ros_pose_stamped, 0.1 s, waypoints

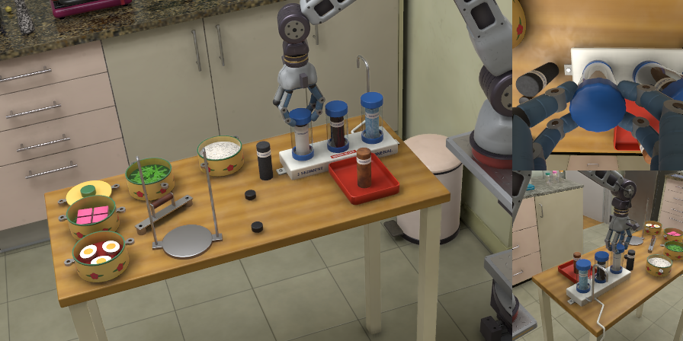R 805 -140 1007, 0 0 -100, -100 -4 0, 38, tips 19 -27 145, 18 28 145, -18 27 146, -18 -27 145. Camera 1319 1484 2006, -19 -81 -56, -95 29 -10
pose: {position: {x: 0.8047, y: -0.1401, z: 1.0071}, orientation: {x: -0.721, y: 0.692, z: -0.001, w: 0.000}}
gripper: {position: 0.0382}
thumb: {thumb_x: 0.0193, thumb_y: -0.0266, thumb_z: 0.1452}
index: {index_x: 0.0184, index_y: 0.0276, index_z: 0.1454}
middle: {middle_x: -0.0184, middle_y: 0.0268, middle_z: 0.1456}
ring: {ring_x: -0.0184, ring_y: -0.0268, ring_z: 0.1454}

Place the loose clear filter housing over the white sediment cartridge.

pose: {position: {x: 0.8043, y: -0.1401, z: 1.0058}, orientation: {x: -0.682, y: 0.732, z: 0.003, w: 0.002}}
gripper: {position: 0.0000}
thumb: {thumb_x: 0.0188, thumb_y: -0.0090, thumb_z: 0.1382}
index: {index_x: 0.0194, index_y: 0.0006, index_z: 0.1344}
middle: {middle_x: -0.0174, middle_y: 0.0009, middle_z: 0.1346}
ring: {ring_x: -0.0174, ring_y: -0.0003, ring_z: 0.1344}
